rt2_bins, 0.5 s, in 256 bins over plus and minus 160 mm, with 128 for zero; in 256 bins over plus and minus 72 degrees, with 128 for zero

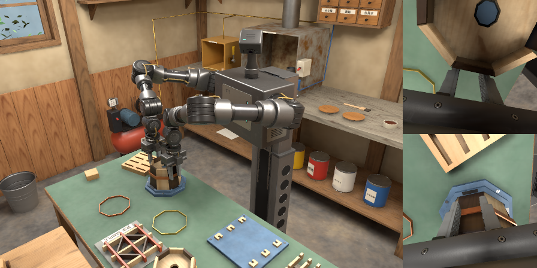R 481 -189 96, 1 -1 -100, -99 -16 -1, 33. L 454 -29 95, 1 0 -100, -99 -16 -1, 33. Base. Camera 973 1084 920, -46 -77 -45, -85 53 -3

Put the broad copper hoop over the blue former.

0 128 128 106 128 127 128 179 128 129 105 128 128 128 180 128 128 128
